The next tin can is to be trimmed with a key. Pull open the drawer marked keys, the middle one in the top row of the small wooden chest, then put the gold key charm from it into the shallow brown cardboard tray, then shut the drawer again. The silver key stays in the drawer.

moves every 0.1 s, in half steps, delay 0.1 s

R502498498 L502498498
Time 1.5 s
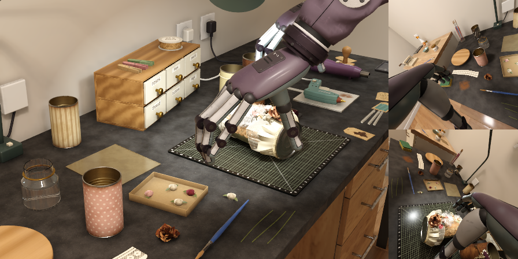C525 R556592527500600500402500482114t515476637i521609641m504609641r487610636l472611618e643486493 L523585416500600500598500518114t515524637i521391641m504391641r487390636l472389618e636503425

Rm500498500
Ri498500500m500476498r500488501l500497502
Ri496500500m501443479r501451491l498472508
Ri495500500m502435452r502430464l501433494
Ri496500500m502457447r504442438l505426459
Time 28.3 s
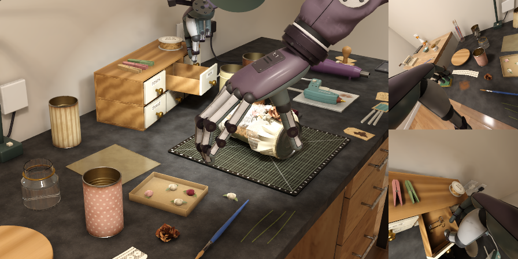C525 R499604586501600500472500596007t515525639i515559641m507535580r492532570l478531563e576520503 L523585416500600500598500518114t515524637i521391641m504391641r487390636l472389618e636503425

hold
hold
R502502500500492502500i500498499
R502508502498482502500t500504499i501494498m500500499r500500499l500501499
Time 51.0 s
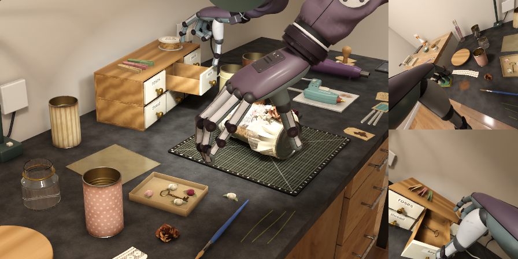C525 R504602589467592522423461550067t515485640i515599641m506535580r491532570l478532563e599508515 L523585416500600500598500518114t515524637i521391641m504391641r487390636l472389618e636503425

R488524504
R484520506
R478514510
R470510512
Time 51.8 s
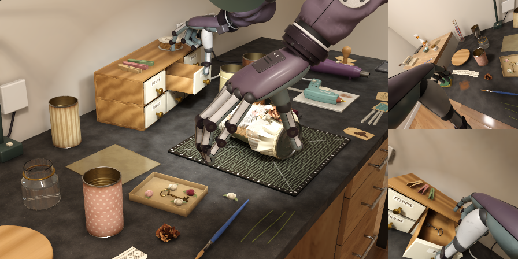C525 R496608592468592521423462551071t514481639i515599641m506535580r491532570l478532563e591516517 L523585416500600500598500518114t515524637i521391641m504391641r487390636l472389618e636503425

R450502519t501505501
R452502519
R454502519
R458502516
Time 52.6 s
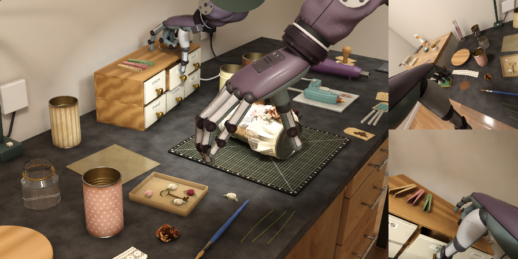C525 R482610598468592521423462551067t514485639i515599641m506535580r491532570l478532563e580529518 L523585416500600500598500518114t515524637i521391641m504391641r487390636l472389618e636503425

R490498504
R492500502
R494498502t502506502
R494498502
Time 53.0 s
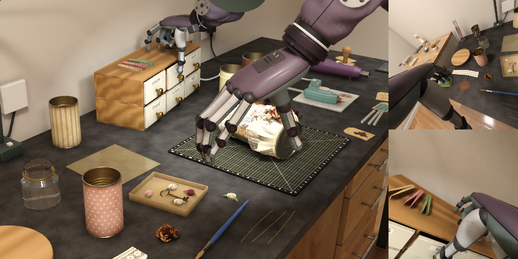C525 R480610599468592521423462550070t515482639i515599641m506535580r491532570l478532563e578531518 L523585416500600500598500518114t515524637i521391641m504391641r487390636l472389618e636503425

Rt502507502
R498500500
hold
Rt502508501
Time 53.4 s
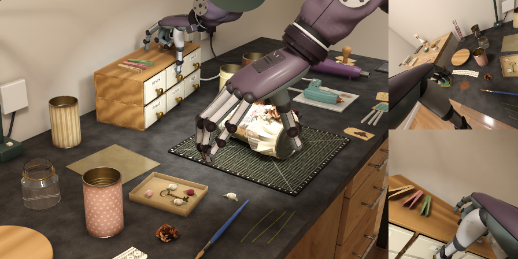C525 R479610600468592521423462550070t515482639i515599641m506535580r491532570l478532563e578532518 L523585416500600500598500518114t515524637i521391641m504391641r487390636l472389618e636503425

R500498500
hold
hold
Rt500502501
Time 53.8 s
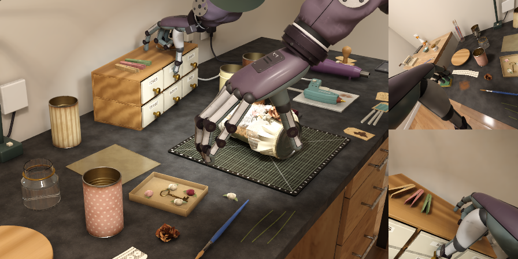C525 R478611600468592521423461550064t516488640i515599641m506535580r491532570l478532563e578533518 L523585416500600500598500518114t515524637i521391641m504391641r487390636l472389618e636503425

R504494498
R508494496t500502501
R512488494t500501500
R518480492
R524462488t499497499
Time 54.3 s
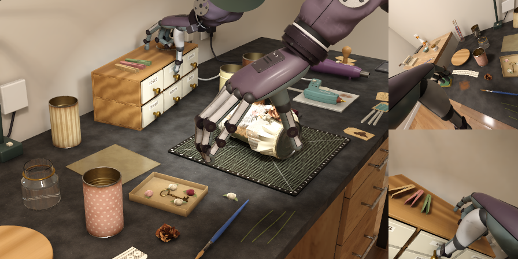C525 R480609599467592522423461550063t516488640i515599641m506535580r491532570l478532563e579531518 L523585416500600500598500518114t515524637i521391641m504391641r487390636l472389618e636503425

R532438486t499496499
R540416482
R546400479
R548400479
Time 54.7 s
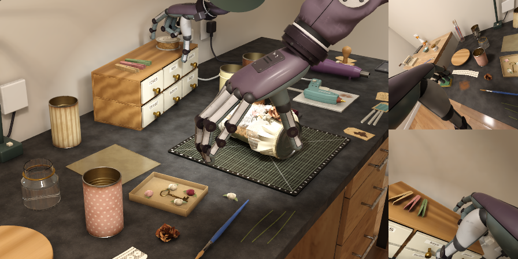C525 R485598597467592522423461550067t515485640i515599641m506535580r491532570l478532563e585520515 L523585416500600500598500518114t515524637i521391641m504391641r487390636l472389618e636503425

R542412480
R532436486
R518462492
hold
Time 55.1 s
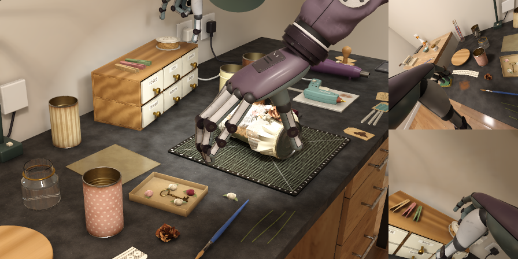C525 R491586595467592522423461550067t515485640i515599641m506535580r491532570l478532563e590512512 L523585416500600500598500518114t515524637i521391641m504391641r487390636l472389618e636503425

hold
hold
hold
hold
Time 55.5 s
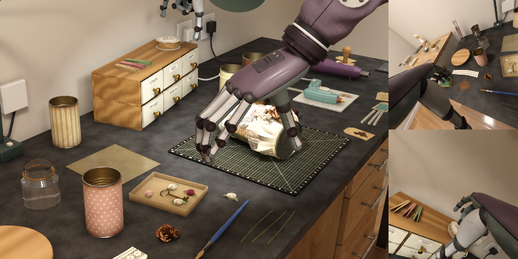C525 R491585594467592522423461550067t515485640i515599641m506535580r491532570l478532563e591511511 L523585416500600500598500518114t515524637i521391641m504391641r487390636l472389618e636503425

hold
hold
hold
hold
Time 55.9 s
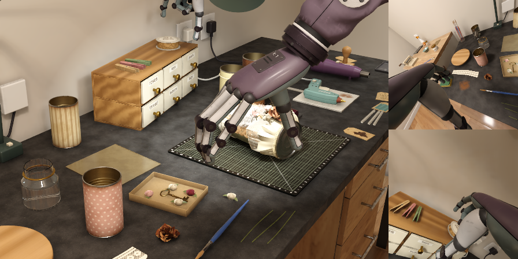C525 R491585594467592522423461550067t515485640i515599641m506535580r491532570l478532563e591511511 L523585416500600500598500518114t515524637i521391641m504391641r487390636l472389618e636503425

done
